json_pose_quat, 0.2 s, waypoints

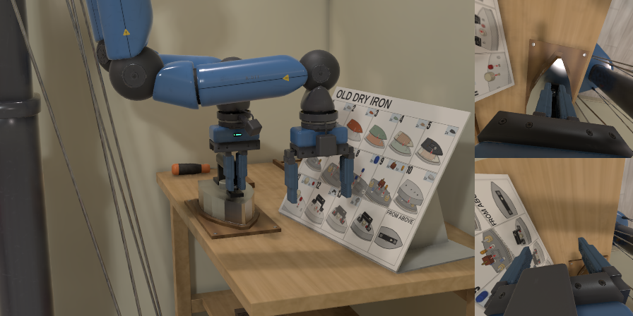R 420 -300 912, 0 1 -100, -100 0 0, 94. L 317 -87 887, 0 0 -100, -100 0 0, 14. Base. Camera -77 -1615 1296, 25 94 -22, 97 -26 -3
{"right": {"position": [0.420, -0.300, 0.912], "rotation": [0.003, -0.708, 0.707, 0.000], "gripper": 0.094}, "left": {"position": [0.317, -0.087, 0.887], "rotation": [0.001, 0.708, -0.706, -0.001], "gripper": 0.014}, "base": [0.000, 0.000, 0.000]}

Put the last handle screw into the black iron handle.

{"left": {"position": [0.317, -0.087, 0.881], "gripper": 0.000}}
